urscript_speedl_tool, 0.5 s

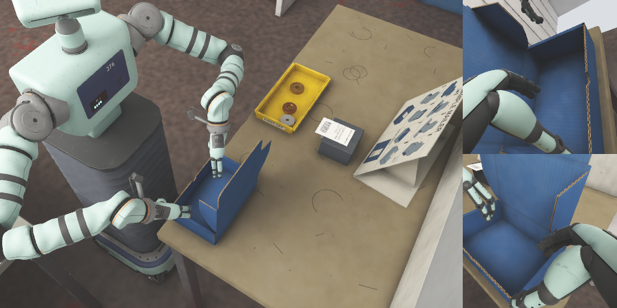R -154 1021 524, 5 80 60, 95 14 -26, 67, tips 13 -1 104, 18 79 105, 3 79 105. L -46 1042 683, -5 100 8, -12 -9 99, 81, tips 13 9 103, 18 -87 105, 3 -88 105. Base. Camera 2063, 0 83 56, 100 0 0

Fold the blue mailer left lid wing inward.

speedl(in_tool([0.062, 0.022, 0.049, 0.22, -0.52, -0.37]), a=5) # right
rq_move(20) # right
set_thumb([0.000, -0.007, 0.000]) # right
set_index([0.000, 0.007, 0.000]) # right
set_middle([0.000, 0.007, 0.000]) # right
speedl(in_tool([-0.079, 0.057, -0.015, -0.02, 0.32, -0.18]), a=5) # left
rq_move(23) # left
set_thumb([0.000, -0.012, 0.001]) # left
set_index([0.000, 0.010, 0.001]) # left
set_middle([0.000, 0.008, -0.002]) # left
set_base([0.000, 0.000, 0.000])
